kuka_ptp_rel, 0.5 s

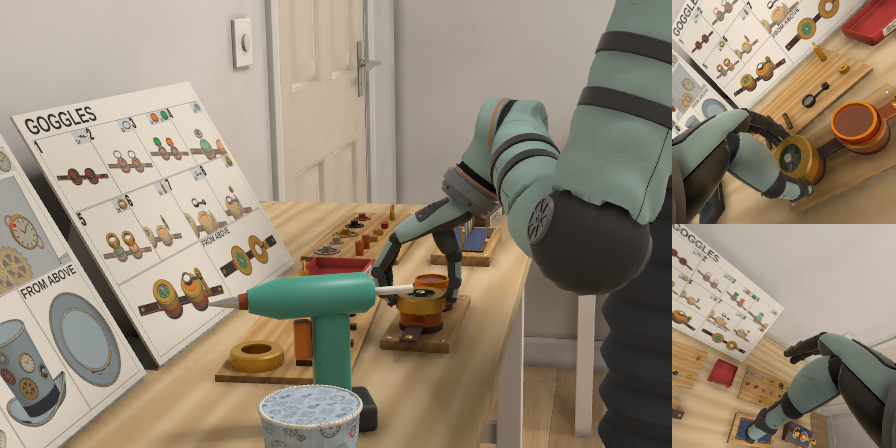R joints 123 43 -92 116 -124 89 -105, 405 1 406, 0 0 -100, 100 0 0, 81, tips 13 -10 103, 18 89 104, 3 90 105. L joints 7 26 -44 121 28 -123 121, 334 173 52, 0 0 -100, -84 -54 0, 52, tips 13 -7 104, 20 -72 106, 6 -72 105. Torso joints 363. Camera -214 1082 374, 57 -79 -22, -81 -58 -3

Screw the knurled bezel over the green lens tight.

R: PTP_REL {A1 -0.05, A2 -0.02, A3 -0.02, A4 -0.10, A5 0.00, A6 -0.05, A7 -0.07}
L: PTP_REL {A1 8.23, A2 18.92, A3 -10.79, A4 4.38, A5 0.69, A6 28.50, A7 -20.04}
L: GRIP(34.5)
L: SET_thumb({thumb_x 0.2, thumb_y -11.7, thumb_z -1.0})
L: SET_index({index_x 0.0, index_y 4.7, index_z 0.0})
L: SET_middle({middle_x -0.4, middle_y 4.8, middle_z -0.8})
